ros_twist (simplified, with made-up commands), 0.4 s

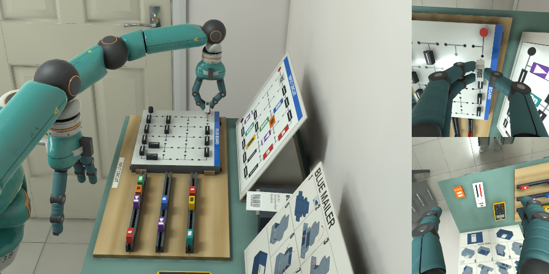R 372 -146 305, 0 0 -100, 0 100 0, 126, tips 0 -75 146, 12 74 147, -12 74 147. L 496 631 110, -5 -1 -100, 99 14 -6, 8, tips 0 12 145, 12 -14 146, -12 -13 147. Base. Camera 730 -906 931, -13 84 -52, 99 16 2

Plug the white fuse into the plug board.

right_twist: {linear: {x: 0.000, y: 0.000, z: 0.000}, angular: {x: 0.00, y: 0.00, z: 0.00}}
right_gripper: {position: 0.126}
right_thumb: {thumb_x: 0.000, thumb_y: 0.000, thumb_z: 0.000}
right_index: {index_x: 0.000, index_y: 0.000, index_z: 0.000}
right_middle: {middle_x: 0.000, middle_y: 0.000, middle_z: 0.000}
left_twist: {linear: {x: 0.004, y: -0.002, z: -0.038}, angular: {x: -0.02, y: -0.04, z: -0.05}}
left_gripper: {position: 0.000}
left_thumb: {thumb_x: 0.000, thumb_y: 0.000, thumb_z: 0.000}
left_index: {index_x: 0.000, index_y: 0.000, index_z: 0.000}
left_middle: {middle_x: 0.000, middle_y: 0.000, middle_z: 0.000}
cmd_vel: {linear: {x: 0.000, y: 0.000}, angular: {z: 0.000}}
